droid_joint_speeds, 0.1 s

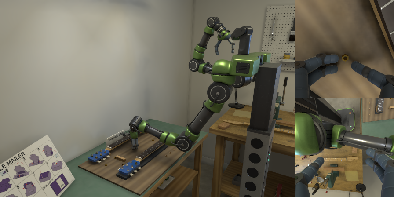R joints 14 93 114 9 104 -9, 222 -273 1547, -17 4 -98, 99 0 -17, 90, tips 0 -54 146, 12 53 147, -12 53 147. L joints 9 22 84 32 -75 132, 659 243 883, 5 -4 -100, 77 -63 7, 24, tips 0 21 130, 12 -20 130, -12 -20 130. Torso joints 636. Base. Camera -280 1441 1672, 54 -79 -27, -82 -57 1

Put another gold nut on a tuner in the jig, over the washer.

[0.00, 0.00, 0.00, 0.00, 0.00, 0.00, 0.29, 0.000, 0.000, 0.000, 0.000, 0.000, 0.000, 0.000, 0.000, 0.000, 0.00, -0.01, -0.05, 0.01, 0.05, -0.04, 0.81, 0.000, 0.000, 0.000, 0.000, 0.000, 0.000, 0.000, 0.000, 0.000, 0.000, 0.000, 0.000, 0.00]
